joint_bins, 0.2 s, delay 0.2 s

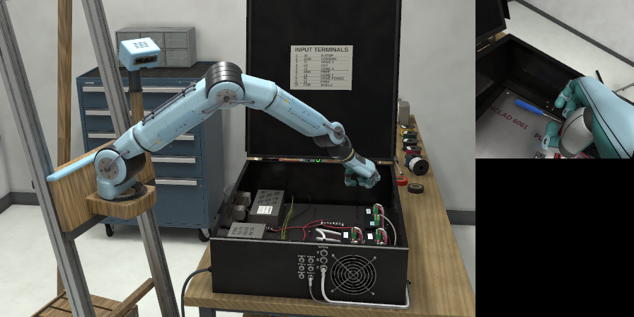R joints -3 50 38 87 -58 19 57, 883 322 870, -12 24 -96, 95 32 -3, 15, tips 17 26 106, 18 68 108, 6 44 74, -10 40 66, -22 39 59. Torso joints 549. Camera 1310 -1494 1633, -40 85 -34, 91 42 -3

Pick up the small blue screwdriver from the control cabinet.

122 135 122 122 125 125 132 38 128 128 128 128 128 128 128 128 128 128 128 128 128 128 128 128
